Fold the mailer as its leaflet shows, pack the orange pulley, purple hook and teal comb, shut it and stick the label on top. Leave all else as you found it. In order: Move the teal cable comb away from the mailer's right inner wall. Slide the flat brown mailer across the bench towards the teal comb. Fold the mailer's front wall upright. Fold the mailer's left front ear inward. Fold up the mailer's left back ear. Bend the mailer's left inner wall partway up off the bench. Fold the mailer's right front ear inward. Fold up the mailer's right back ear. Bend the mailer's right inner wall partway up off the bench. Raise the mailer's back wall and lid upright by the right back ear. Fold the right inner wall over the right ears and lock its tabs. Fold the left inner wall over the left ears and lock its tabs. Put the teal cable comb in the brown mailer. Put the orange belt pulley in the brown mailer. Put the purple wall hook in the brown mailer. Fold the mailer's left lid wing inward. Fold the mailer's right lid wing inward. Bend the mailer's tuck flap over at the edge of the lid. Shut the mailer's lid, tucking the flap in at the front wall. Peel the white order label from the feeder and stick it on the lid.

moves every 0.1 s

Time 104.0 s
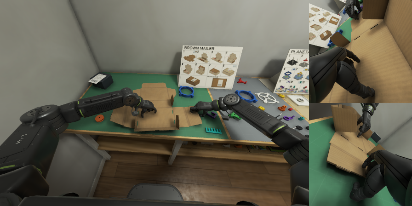C547 R562634345474596508408472528025t514514590i513566592m505537563r492534556l482533550e613584268 L491631344500600501408500461049t513503604i513419605m505463562r491467556l482468550e407579298 E502547

R500501501
hold
hold
Rt499499500
R500502503 Li502502501
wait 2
Rt501500500
R500503502t500500501
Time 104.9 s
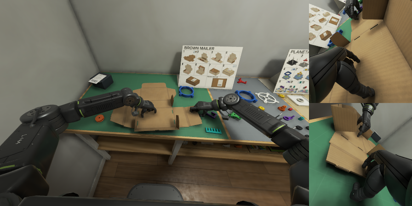C547 R563634346474596509408473528026t514513590i513566592m505537563r492534556l482533550e613584269 L491631344500600501408500461049t513503604i512419605m505463562r491467556l482468550e407579298 E502547

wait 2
R496503502t499500500
R493503502
R490503501
R489502501
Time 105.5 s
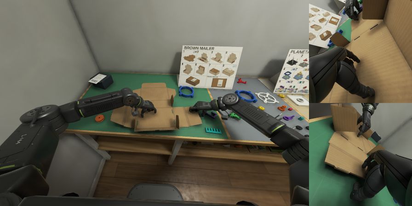C547 R561634346474596509408473528026t513513590i513566592m505537563r492534556l482533550e613584269 L491631344500600501408500461049t513503604i512419605m505463562r491467556l482468550e406579298 E502547

R490497501500500502500 Li503503501
R493492501501500504500e502497499
R495487501501500506500
R496483501501500506500
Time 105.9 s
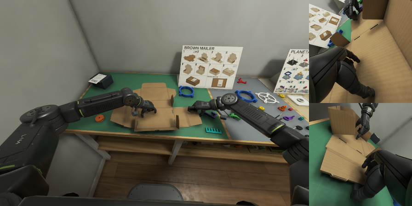C547 R559631346471595509409470528026t513513590i513566592m505537563r492534556l482533550e613583269 L491631344500600501408501461049t513503604i512419605m505463562r491467556l482468550e406579297 E502547

R493474500501500506500
R488463500501500505500
R480456500501500502500
R473453500499500498500t501500500
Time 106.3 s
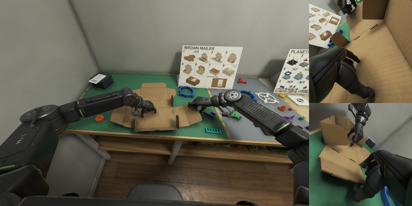C547 R555621346466594511411465528026t513513591i513566592m505537563r492534556l482533550e614581268 L491631344500600501408501461049t513503604i512419605m505463562r491467556l482468550e406579298 E502547

R465456500498500493500
R459460500496500489500e493477523
R453467500496500488500e488478528
R449472500496500488500
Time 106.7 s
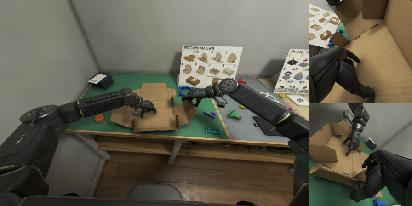C547 R543608345476597508408474529026t513513591i513566592m505537563r492534556l482533550e613574274 L491631344500600501408501461049t513503604i512419605m505463562r491467556l482468550e406579298 E502547

R447481499496500489500
R449485499497500491500
R463479500498500492500
R479471503498500494500t500501500
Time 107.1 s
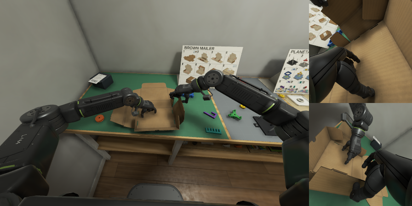C547 R528602344487599504405486529026t513513591i513566592m505537563r492534556l482533550e606570284 L491631344500600501408501461049t513503604i513419605m505463562r491467556l482468550e407579297 E502547

R493479518498496494500
R500495535499492495500
R502509549499489495500e462497531
R503516555499488496500e455499532
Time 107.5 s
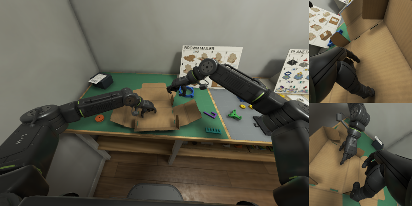C547 R527597353493600502403492523025t513514591i513566592m505537563r492534556l482533550e598567292 L491631344500600501408501461049t513503604i513419605m505463562r491467556l482468550e407579298 E502547

R503521554499487496500e449497532
R502525550499487496500e445491530
R500530540500489495500e448490526
R500533530501491495500e454495520 Li503503500
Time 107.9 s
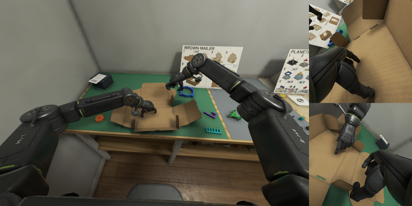C547 R527604368497600499400497509025t513514591i513566592m505537563r492534556l482533550e581565302 L491631344500600501408501461049t513503604i513419605m505463562r491467556l482468550e407579297 E502547

R500525519501494496500e467498512
R501516510
hold
hold
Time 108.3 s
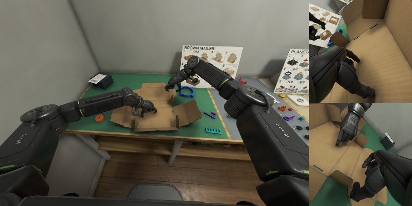C547 R527611372500600499400500504025t513514591i513566592m505537563r492534556l482533550e573565305 L491631344500600500408500461049t513503604i513419604m505463562r491467556l482468550e407579297 E502547

L499517498i502503502
hold
R500505501t500504500i500495500
R500511502
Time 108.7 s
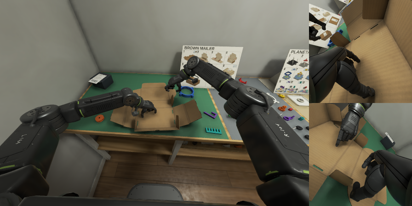C547 R528611373500600500400500504024t513514591i513564592m505537563r492534556l482533550e573565305 L491631344500600501408500461049t513503604i513419605m505463562r491467556l482468550e407579297 E502547

R500518502i501495500
R500522502i501495500 Li502503501
R500523501t501502500i501495500
R501523501i501495500
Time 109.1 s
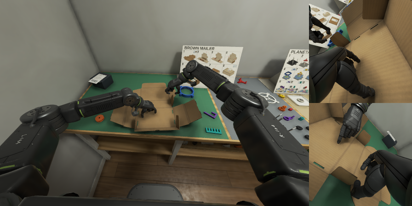C547 R527616373500600500400500504017t513518591i514558592m505537563r492534556l482533550e572568305 L491631344500600501408501461049t513503604i513419605m505463562r491467556l482468550e407579297 E502547

R500520501t500503500i500495500
Rt500504500i500495500
R500507501t500504500i500495500
Rt501504500i501495500
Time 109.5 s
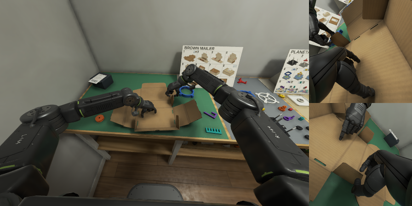C547 R527621373500600500400500504010t514522591i515552592m505537563r492534556l482533550e570570305 L491631344500600501408501461049t513503604i513419605m505463562r491467556l482468550e407579297 E502547

Rt501504500i501495500
Rt500504500i500495500
Rt500504500i500495500 Li502504500
Ri501495499
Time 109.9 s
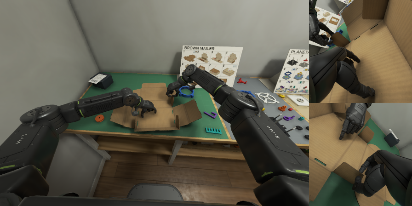C547 R527622373500600500400500504002t515527591i515546592m505537563r492534556l482533550e570570305 L491631344500600501408501461049t513503604i513419605m505463562r491467556l482468550e407579297 E502547

Rt500504499
Rt500504499
Rt500505500i500499500
Rt500502499i500497499m500500499r500500499
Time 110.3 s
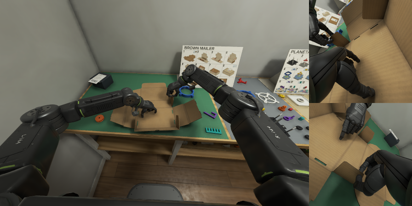C547 R527622373500600500400500504000t515530591i516543592m505537563r492534556l482533550e570570305 L491631344500600500408500461049t513503604i513419604m505463562r491467556l482468550e407579297 E502547

R501498496501499500500t501506496i501492495m500500497r500500497l500500498
R501493487503496500500t502511493i503488491 Li501504502
R502490477505495500500t502512493m500500497l501500498
R502489470506496500500t502513493i503487491m500500497r500500498l501500498e547496483
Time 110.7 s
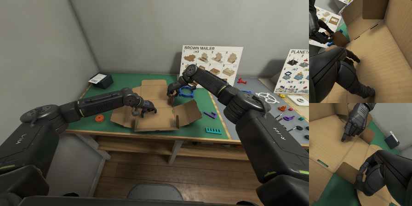C547 R528620370500600503400500501000t515531590i516542591m505537560r492534553l482533548e577570303 L491631344500600501408500461049t513503604i513419605m505463562r491467556l482468550e407579297 E502547

R502493465505497500500i503487491r500500498
R502497463505499500500m500500497r500500498l500500498
R502503462504499500500r500500498l500500498
R502508463504500500500
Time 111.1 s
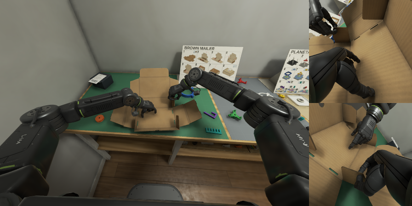C547 R528617359501600510400501499000t513531590i516542591m505537556r492534551l483533546e591569297 L491631344500600501408501462049t513503604i512419605m505463562r491467556l482468550e407579297 E502547

R502513466504500500500m500500498r500500498l500501498
R501516470
R499518474502499501500
R498519478m500501498r499501499l500501499
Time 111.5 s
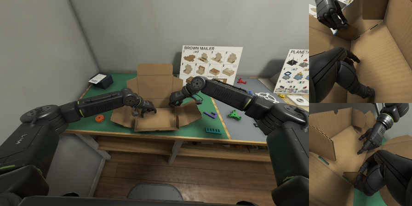C547 R528620351501599514400501499000t514531590i516542591m505537554r492534549l482534544e599571291 L491631344500600501408501462049t513503604i512419605m505463562r491467556l482468550e407579298 E502547

R498517484
R498512490499500500500 Li502504500
Rr500501499l500501499
hold
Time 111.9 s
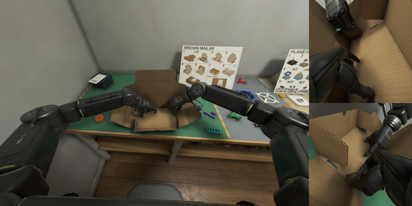C547 R528625345500599514400500499000t514531590i516542592m505538553r491535548l482535543e600573289 L491631344500600500408500461049t513503604i512419604m505463562r491467556l482468550e407579297 E502547

Li502504501
hold
L498514498
L497497498e495495499
Re501497501 L496476496500501498500e491487498
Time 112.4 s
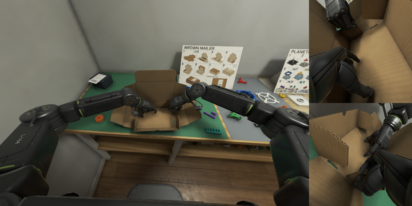C547 R527624345500599514400500499000t514531590i516542591m505538553r492535547l482535543e600573288 L490631343500600500408499461046t512499604i513419604m505463562r491467556l482468550e406578297 E502547

L495454493502503494500i502505502e482481494
L493437489504505489500t500501500i500500501e475479488
L489442484505506484500t501508499i499497499
L485454482505507480500t501509499
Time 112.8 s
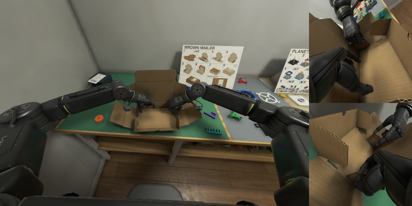C547 R527624344500599514400500499000t514531590i516542591m505538553r492535547l482535543e601572287 L488614339512599504407512466043t512498604i514421605m505463562r491467556l482468550e399573293 E502547

L480469481504508478500i499498499
L478480480504508477500t500503500
L477488480503508476500
L478492481503507477500
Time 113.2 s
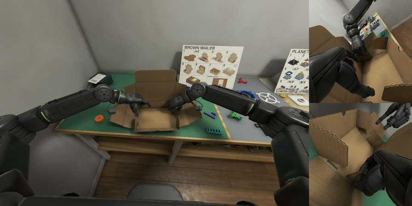C547 R528625344500599514400500499000t514531590i516542591m505538553r492535547l482535543e601572287 L483607333536593505410537475048t513502604i513419604m505463562r491467556l482468550e389574282 E502547

L483495487502505483500
L490497493
hold
hold
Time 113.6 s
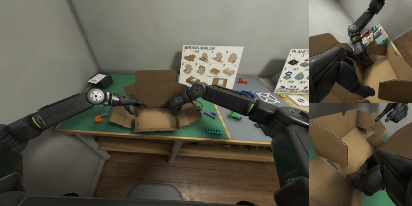C547 R528625344500599514400500499000t514531590i516542591m505538553r492535547l482535543e601572287 L480606331547588505414547479048t513502604i513419604m505463562r491467556l482468550e385577275 E502547

hold
hold
Lt504498501i500498500m500500501
Lt527483500i502490498m500501513r500500505l501500501
Lt545460490i505474489m498476538r499494526l500500512
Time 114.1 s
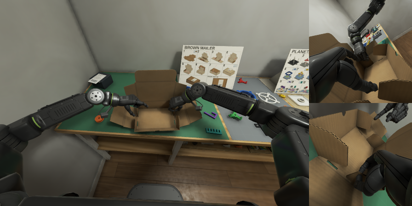C547 R528625344500599514400500499000t514531590i516542591m505538553r492535547l482535543e601572287 L480606331547588505414547479042t530493605i514412603m505465572r492467560l482468551e385578275 E502547

Lt543441474i507468481m498431536r495460544l494481534
Lt516434462i507476483m499415510r494423527l485445530
Lt491448467i505487489m501437487r495424500l483435509
Li503493493l489451488
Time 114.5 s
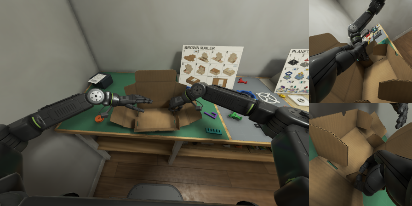C547 R527625344500599514400500499000t514531590i516542591m505538553r492535547l482535543e601572287 L480606331547588505414547479028t557421566i522382584m504379593r485390592l467410582e385578275 E502547

Lt488487492m500491492l497481489
Lt493495498m500494494r500493494l501494495
L501510493499500500500t495498500m500496496l501496496
L503528482496500499500t497499501r500496496
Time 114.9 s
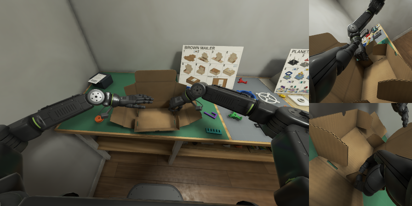C547 R527625344500599514400500499000t514531590i516542591m505538553r492535547l482535543e601572287 L480608330547588505414547479025t547413562i523380581m504371586r485379583l467398572e385578275 E502547

L504542474494500498500l500498498
L504548472493500498500r500499499e499516488
L503544479494500499500
L501535491
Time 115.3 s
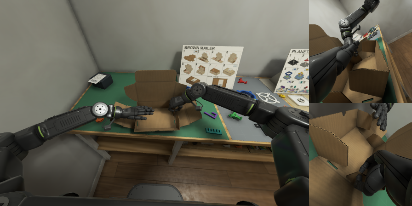C547 R528625344500599514400500499000t514531590i516542591m505538553r492535547l482535543e601572287 L481622323549587499415547475025t547413563i523380581m504371586r485378582l467397571e385583272 E502547

L500525503
L500517513
L500512518
L499509520
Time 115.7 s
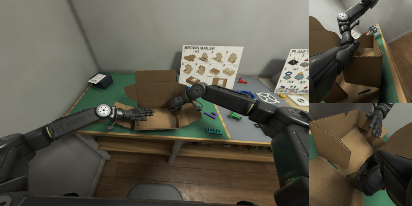C547 R528625344500599514400500499000t514531590i516542591m505538553r492535547l482535543e601572287 L481627327549587498415547475025t546413562i523380581m504371586r485378582l467397571e387587273 E502547

L499510520
L499512520t501500500
L500515516
L500517510
